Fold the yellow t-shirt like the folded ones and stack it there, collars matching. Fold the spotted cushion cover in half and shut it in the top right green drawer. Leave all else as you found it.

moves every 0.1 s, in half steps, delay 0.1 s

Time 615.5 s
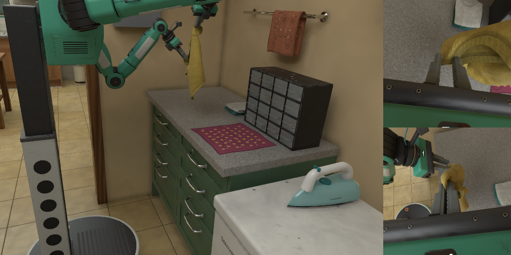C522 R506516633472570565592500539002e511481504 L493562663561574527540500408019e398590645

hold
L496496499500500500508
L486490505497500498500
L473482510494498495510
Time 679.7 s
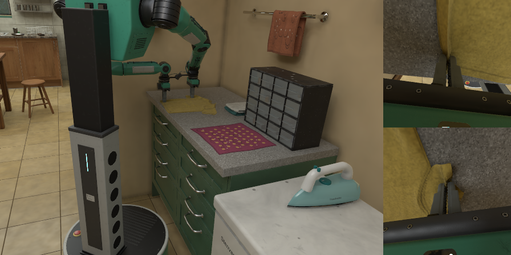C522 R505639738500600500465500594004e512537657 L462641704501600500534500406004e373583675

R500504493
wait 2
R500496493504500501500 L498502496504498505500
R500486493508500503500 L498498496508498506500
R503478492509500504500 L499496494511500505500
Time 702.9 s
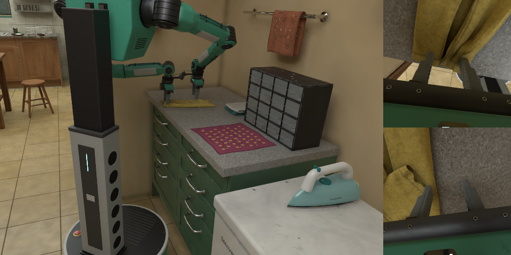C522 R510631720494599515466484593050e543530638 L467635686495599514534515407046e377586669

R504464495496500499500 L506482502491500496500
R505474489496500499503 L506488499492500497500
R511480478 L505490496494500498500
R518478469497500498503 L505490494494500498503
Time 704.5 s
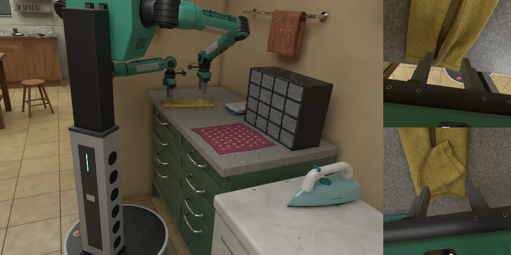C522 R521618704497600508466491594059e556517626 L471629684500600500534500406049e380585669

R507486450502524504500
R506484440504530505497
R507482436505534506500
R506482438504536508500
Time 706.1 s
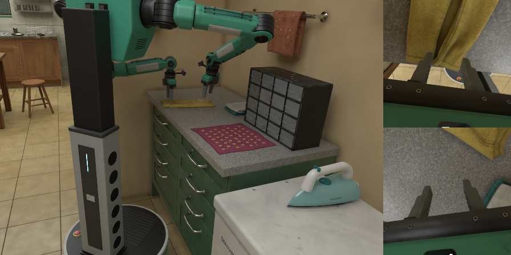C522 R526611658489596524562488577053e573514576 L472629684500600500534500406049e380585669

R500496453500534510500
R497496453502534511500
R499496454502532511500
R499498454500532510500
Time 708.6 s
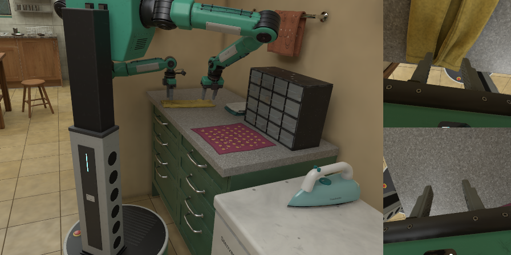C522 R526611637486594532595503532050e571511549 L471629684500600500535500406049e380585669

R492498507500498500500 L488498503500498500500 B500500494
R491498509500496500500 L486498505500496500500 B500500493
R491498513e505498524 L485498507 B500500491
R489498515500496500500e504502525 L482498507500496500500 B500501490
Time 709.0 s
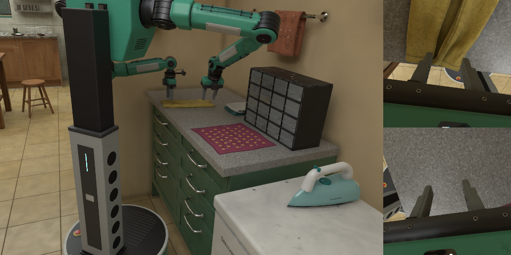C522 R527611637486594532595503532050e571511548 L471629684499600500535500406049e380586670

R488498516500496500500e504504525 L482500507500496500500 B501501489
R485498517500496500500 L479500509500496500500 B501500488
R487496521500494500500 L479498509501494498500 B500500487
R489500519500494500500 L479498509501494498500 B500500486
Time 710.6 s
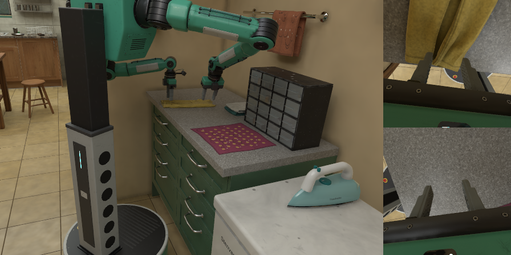C522 R527611636486594531595504532050e568517544 L472629684500600500535500406049e379588679

R477498538501490498500 L461498519500490500500 B501500476
R479500536500490500500e505502551 L464498519500492500500 B500501476
R477498535500490500500 L463498517500492500500 B500501476
R476498537500490500500 L461498516500490500500 B501501475
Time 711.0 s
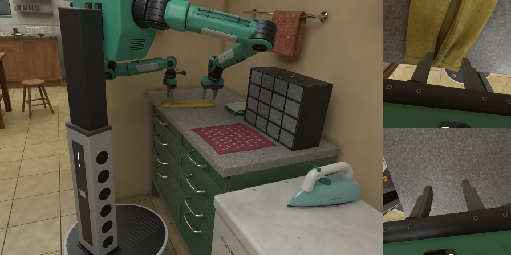C522 R527611636486594532595503532050e567518542 L472629684500600500534500406049e379588683

R476498537500492500500 L460498518500490500500 B501501475
R477498538500492500500 L463498520500490500500 B500500475
R479498536500490500500 L461500519500490500500 B500500475
R479498536500490500500 L461498516500490500500 B501501475
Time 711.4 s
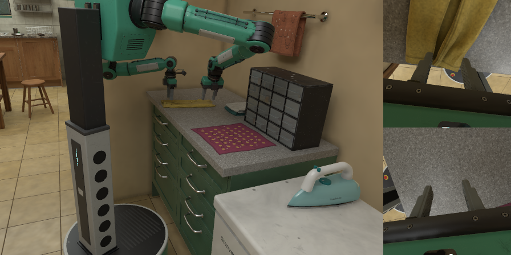C522 R527611636486594531595504531050e564520540 L472629684500600500534500406049e380588686

R479498536500490500500 L463498517500490500500 B501501475
R476498540501490498500 L463500520500490500500 B501500476
R477498538501490498500e502502548 L463500520500490500500 B501500476
R480498535500490500500e502500548 L463498517500492500500 B500501476
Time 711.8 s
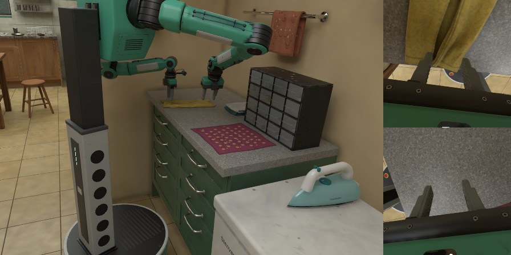C522 R527611636486594532595503531050e562522538 L472629684500600500535500406049e380588690

R480498535500492500500e501502546 L463498517500492500500 B500501476
R477498535500492500500 L464498516500490500500 B501501477
R478498534500490500500 L464500516500490500500 B501500477
R481498533500490500500 L468500516500492500500 B500500478
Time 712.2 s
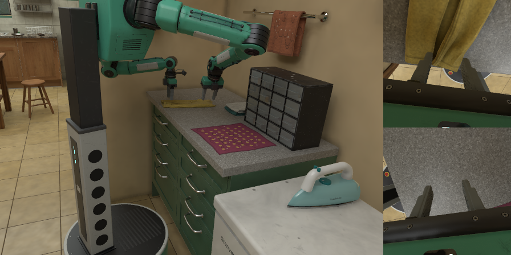C522 R527611636486594531595503531050e560522537 L472629684500600500534500406049e380587693

R482498531500492500500 L468498516500492500500 B500501478
R480498530502492501500 L468498514500492500500 B501501479
R480498530500492500500 L467498515500492500500 B501500479
R482498531500492500500 L469498515500492500500 B500500480
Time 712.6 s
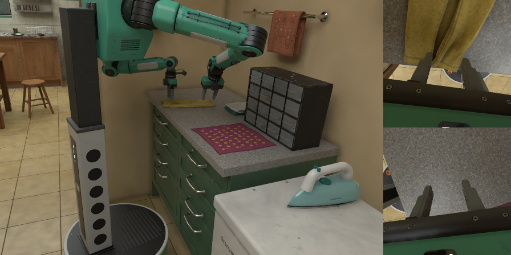C522 R527611636486594532595504531050e557523535 L472629684500600499534499406049e381586697

R484498528500492500500 L472498514502492501500 B500501481
R484498525501494498500 L472500512502494501500 B501501482
R484498525501494498500 L473498513500494500500 B501500483
R485500524500494500500e500500530 L476498512500494500500 B500500484
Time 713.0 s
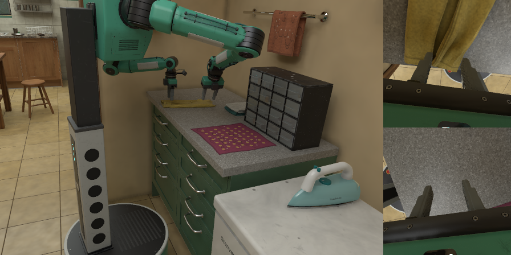C522 R527611636487594532595503531050e554524534 L472629684499600500533500406049e381585700

R486498522500494500500e500498530 L477500508500494500500 B500500485
R489498519500494500500e500500527 L479498509501494498500 B500501485
R487498518500494500500 L480498510501494498500 B500501486
R488498516500496500500 L481498509500496500500 B500500488
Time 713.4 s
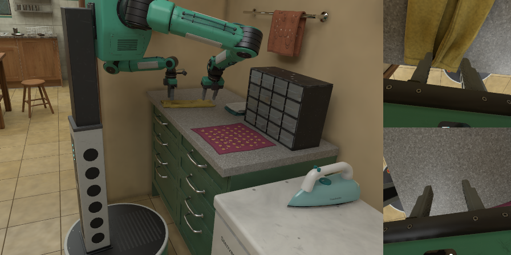C522 R527611635486594531595503531050e552524534 L473629683500600500534500406049e381583702

R490498517500496500500 L482498507500496500500 B501500489
R492498514 L484498505500496500500 B501500490
R493498510501496498500 L486500505500496500500 B500500491
R491498509 L489498505 B500500493
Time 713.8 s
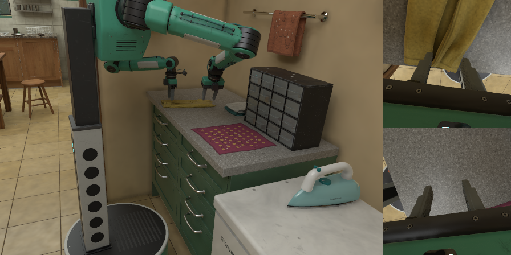C522 R527611635487594531595504530050e550525533 L473629683500600500533500406049e382582704

R492498507502498501500 L489498502500498500500 B500501494
R494498508 L490498503500498500500 B500500495
R495498506500498500500 L493500502500498500500 B500500496
B500500497
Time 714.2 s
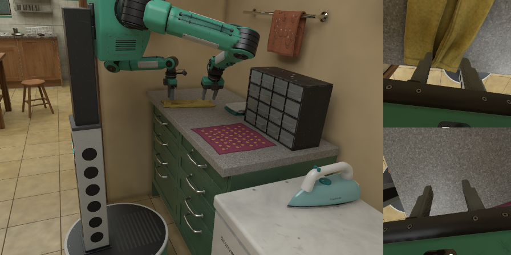C522 R527611635486594532595504530050e549526532 L473629683500600500533500406049e382581705

L497498500
hold
hold
hold
L498496499502492497500
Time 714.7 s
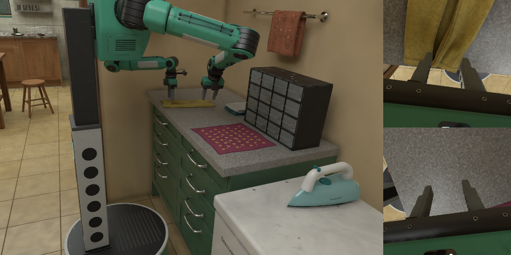C522 R527611635486594532595503530050e549525532 L473629683500600500533500406049e382581705

L496492499502482494503
L493490500503474490500
L493490500504470488503
L492490501502468487500
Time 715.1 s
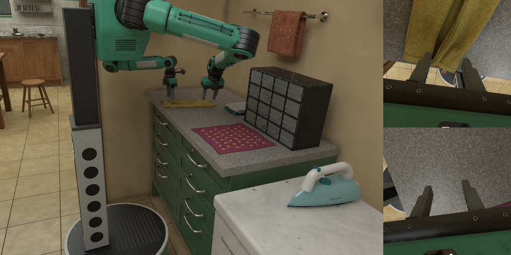C522 R527611635486594532595503530050e549525532 L472628684504600501544499410052e379581704

L493490500501468486503
L492492501502468484500
L492494501502470484503
L490496500499470484500
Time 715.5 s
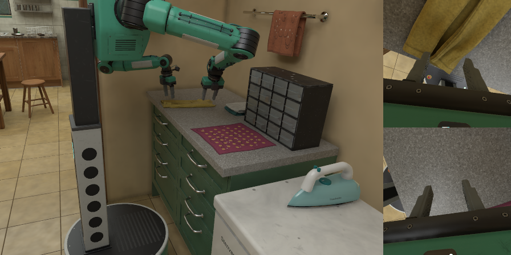C522 R527611635486594532595503530050e549525532 L471626684514599505564495424058e372583699

L490496500497470483503
L490496500499470482500
L492496501497470480504
L490498500496470482500
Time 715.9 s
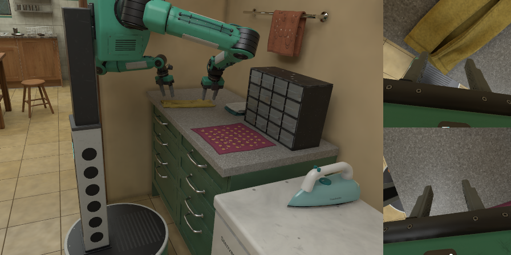C522 R527611635486594532595503530050e549526532 L469625685525597508579485440064e363583693

L490500500496470482504
L488502499494472481500
L488504499493472480503
L488506499491472479500
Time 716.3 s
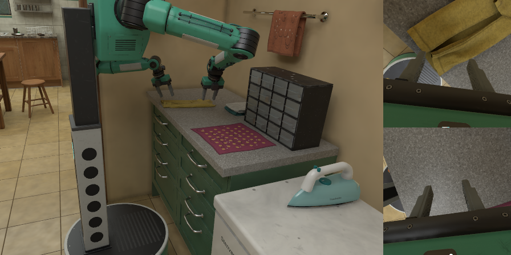C522 R527611635486594532595503530050e549526532 L467626685536593511587471460072e355584684

L487506501491474479504
L487508501491476479500
L487510501491476479504e465494450
L487512501488474479500e469494448
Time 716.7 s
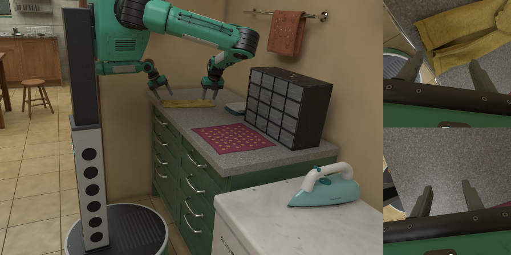C522 R527611635486594532595503530050e549526532 L465627686548587512587455480079e345583672

L487514501486476478504
L492520501488478476500
L493526502488478476500
L495536504488478476500
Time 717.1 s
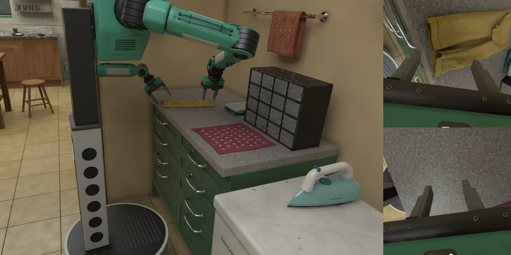C522 R527611635486594532595503530050e549526532 L462631686559579514580440501087e339582660

L496546505489482477500
L496542502495488484500
L497530500499494492503
L498516499
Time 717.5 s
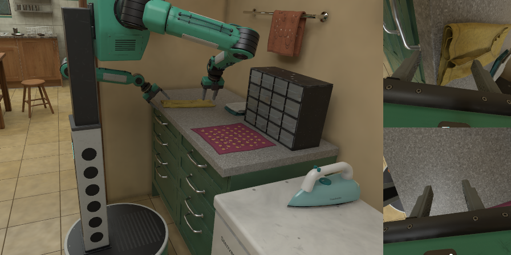C522 R527611635486594532595503530050e549526532 L462640687569570517569429516087e337582651

hold
hold
hold
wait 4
L501500496
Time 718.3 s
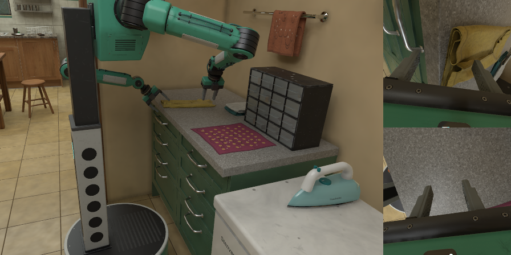C522 R527611635486594532595503530050e549526532 L462642687570570517568428516090e337582650

hold
hold
hold
L498504499
L500510497498500499500
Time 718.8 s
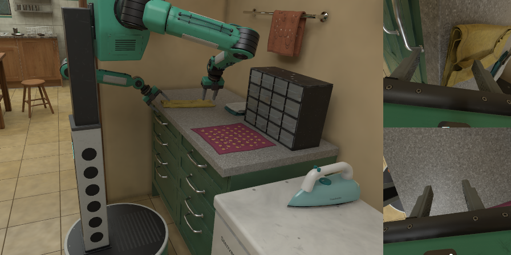C522 R527611635486594532595503530050e549526532 L462642687570570517568428516090e338582650

L500512497
L499512502
L498512503
L496510502
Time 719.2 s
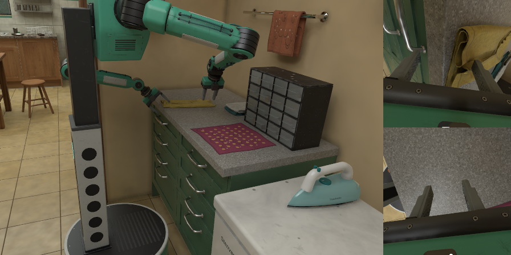C522 R527611635486594532595503530050e549526532 L462645687570569517567428517090e338583650

L496506502
hold
L498498499
hold
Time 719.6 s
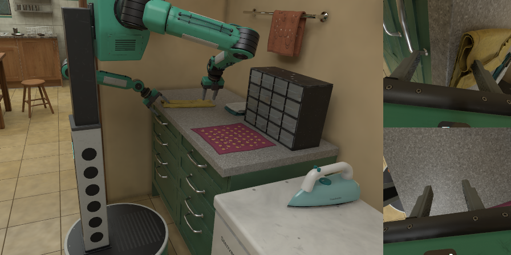C522 R527611635486594532595503530050e549526532 L462647687570569517567428517090e338583651

hold
L498500499
L498502499
L498502499
L498502499
L498502499
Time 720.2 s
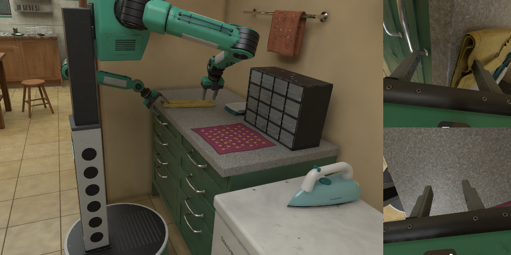C522 R527611635486594532595503530050e549526532 L462647687570569517567428517090e338583651

L498502499
L498502499
L498502499
L498502499
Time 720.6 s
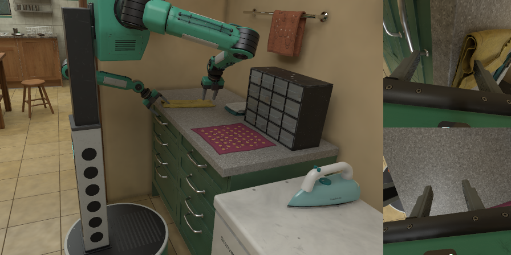C522 R527611635486594532595503530050e549526532 L462648687570569517567428517090e339583651

hold
hold
hold
L497500498501502498500
L492502497502502497500
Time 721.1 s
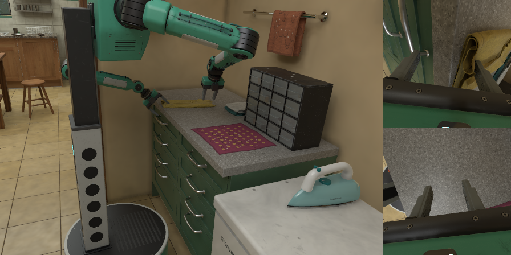C522 R527611635486594532595503530050e549526532 L462648687570569517567428517090e339583651

L488502496502500494500
L486502495502500494500
L486502495503500492500
L486502495501500491500
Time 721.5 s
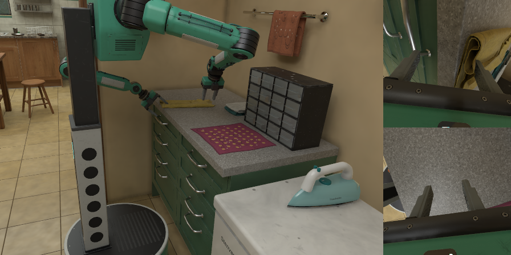C522 R527611635486594532595503530050e549526532 L460649687573566518564425515090e336581651

L484500495501500491500
L484500495503500490500
L485502497503500490500
L486502495503500492500
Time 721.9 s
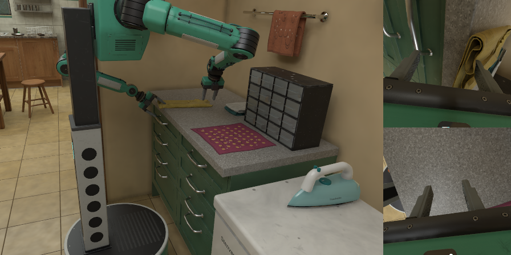C522 R527611635486594532595503530050e549526532 L457649686578560519558420514090e333578652

L486500495503500492500
L488500496501500491500
L490500497502500494500
L490500497501500496500
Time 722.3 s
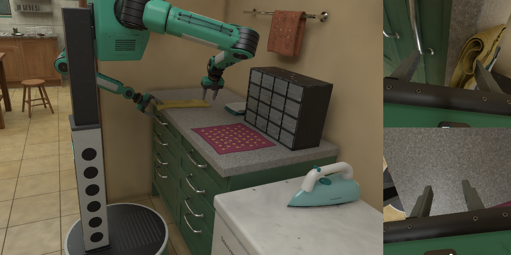C522 R527611635486594532595503530050e549526532 L454650686582554520553416513090e331576652

hold
L498498499501500498500
hold
hold
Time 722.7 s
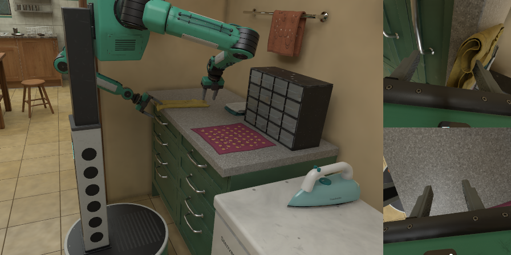C522 R527611635487594532595503530050e549526532 L453650685582553520552415512090e330575653

hold
hold
L503498500501500491491
L507496500503500482483
L507494500504500481500
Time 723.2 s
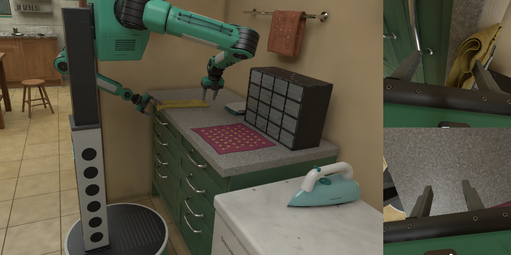C522 R527611635486594532595503530050e549526532 L454649686585549521547413511079e330575653

L503498500505500484491
L503496500505500484500
L500498500503500485492
L503494500502500487500
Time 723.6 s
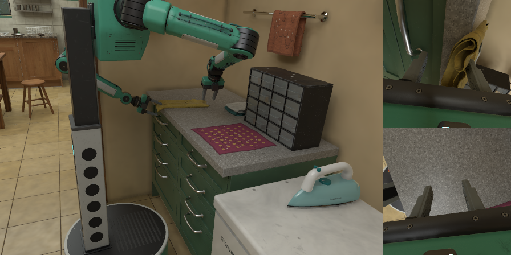C522 R527611635486594532595503530050e549526532 L456647686591535522534406508059e331576656

L500496500503500490491
L498494499503500490500
L497494498503500492491
L497490498503500492500
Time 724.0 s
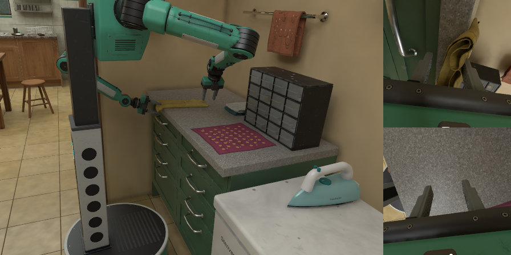C522 R527611635486594532595503530050e549526532 L457646686594526523525403506042e332576658

L494492498502500494490
L496490499501500496500
L494492498500500497493
L497490498
